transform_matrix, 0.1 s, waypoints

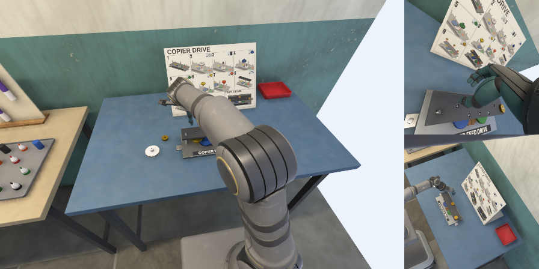R 540 91 109, 0 1 -100, 85 -53 -1, 35, tips 13 15 104, 20 63 106, 5 63 105. Base. Head -9 47. Camera 18 146 574, 68 -11 -73, -16 -99 0
matrix: 0.530 0.848 -0.001 0.540 0.848 -0.530 0.010 0.091 0.008 -0.006 -1.000 0.109; gripper: 0.035; thumb: 0.013 0.015 0.104; index: 0.020 0.063 0.106; middle: 0.005 0.063 0.105
base: 0.000 0.000 0.000
head: -0.161 0.814

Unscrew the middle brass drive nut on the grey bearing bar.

matrix: 0.887 0.462 0.002 0.535 0.462 -0.887 0.007 0.062 0.005 -0.005 -1.000 0.114; gripper: 0.036; middle: 0.005 0.062 0.105
head: -0.164 0.812
